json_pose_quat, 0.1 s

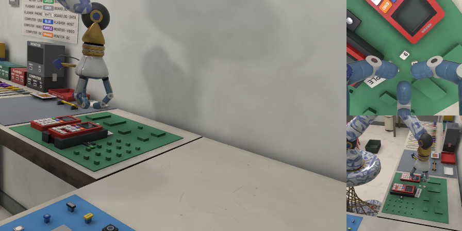R 512 -95 910, -1 0 -100, 99 15 -1, 18, tips 0 -17 133, 15 9 133, -15 8 133. Base. Camera -83 -678 1122, 86 45 -24, 49 -86 13
{"arm": {"position": [0.512, -0.095, 0.910], "rotation": [0.005, -0.650, -0.760, 0.005], "gripper": 0.018, "thumb": [0.000, -0.017, 0.133], "index": [0.015, 0.009, 0.133], "middle": [-0.015, 0.008, 0.133]}, "base": [0.000, 0.000, 0.000]}

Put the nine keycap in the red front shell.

{"arm": {"position": [0.512, -0.095, 0.908], "rotation": [0.005, -0.656, -0.755, 0.005], "middle": [-0.015, 0.008, 0.132]}}
